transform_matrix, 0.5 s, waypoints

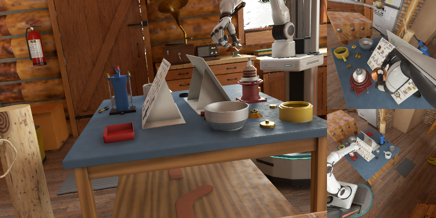R 692 74 1013, -1 40 -92, 100 3 0, 11, tips 24 43 155, 25 88 156, 9 63 95, -14 59 84, -30 57 76. Base. Camera 1947 1121 1097, -57 -79 -23, -79 60 -11
matrix: -0.029 1.000 -0.009 0.692 0.916 0.030 0.401 0.074 0.401 0.003 -0.916 1.013; gripper: 0.011; thumb: 0.024 0.043 0.155; index: 0.025 0.088 0.156; middle: 0.009 0.063 0.095; ring: -0.014 0.059 0.084; little: -0.030 0.057 0.076
base: 0.000 0.000 0.000

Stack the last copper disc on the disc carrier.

matrix: -0.029 1.000 -0.010 0.692 0.916 0.031 0.400 0.075 0.400 0.002 -0.916 1.013; gripper: 0.000; thumb: 0.025 0.046 0.154; index: 0.026 0.084 0.155; ring: -0.014 0.059 0.085
base: 0.051 0.092 -0.091
